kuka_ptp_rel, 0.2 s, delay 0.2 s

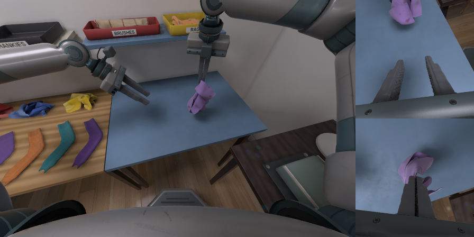R joints 109 28 -89 105 102 -95 90, 576 -102 249, 10 -3 -99, -23 -97 1, 2. L joints 101 59 -97 120 116 -52 -31, 528 140 190, 6 -66 -75, -100 -9 0, 44. Torso joints 610. Base. Head 0 52. Camera 131 1 548, 62 0 -79, 0 -100 0

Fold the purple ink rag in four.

R: GRIP(0.0)
